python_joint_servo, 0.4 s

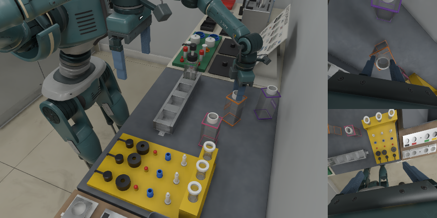R joints 128 51 -101 115 -60 97 -117, 366 -199 431, 0 0 -100, 0 -100 0, 110. L joints 86 15 -108 50 -81 73 -120, 602 144 146, 0 0 -100, 43 -90 0, 40. Torso joints 468. Base. Camera 626 -636 740, -29 68 -68, 92 39 0
right.servo_j([2.239, 0.886, -1.765, 2.002, -1.055, 1.696, -2.033])
right.gripper.move(0.110)
left.servo_j([1.507, 0.261, -1.886, 0.881, -1.409, 1.277, -2.095])
left.gripper.move(0.040)
torso.move(0.468)
base.move(0.000, 0.000, 0.000)

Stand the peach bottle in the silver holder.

left.servo_j([1.518, 0.267, -1.883, 0.893, -1.407, 1.286, -2.090])
left.gripper.move(0.028)
